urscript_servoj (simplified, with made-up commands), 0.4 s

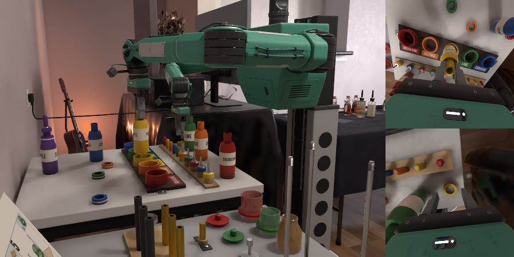R joints 78 57 -100 135 -109 81 -100, 382 -220 50, -1 0 -100, 0 -100 0, 58. L joints 92 21 -90 90 92 -91 75, 605 38 187, 0 1 -100, 11 -99 -1, 23. Torso joints 621. Base. Camera 825 1175 368, -33 -92 -20, -94 34 -1
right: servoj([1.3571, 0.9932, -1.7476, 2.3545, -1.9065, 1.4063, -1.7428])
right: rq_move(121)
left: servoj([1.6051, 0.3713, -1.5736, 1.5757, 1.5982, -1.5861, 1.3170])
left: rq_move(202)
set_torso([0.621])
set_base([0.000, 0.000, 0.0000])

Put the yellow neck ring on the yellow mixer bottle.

right: servoj([1.3359, 0.9962, -1.7596, 2.3504, -1.9359, 1.3915, -1.7511])
left: servoj([1.5995, 0.3617, -1.5700, 1.5874, 1.5992, -1.5822, 1.3733])
left: rq_move(255)
set_base([0.000, 0.000, -0.0002])
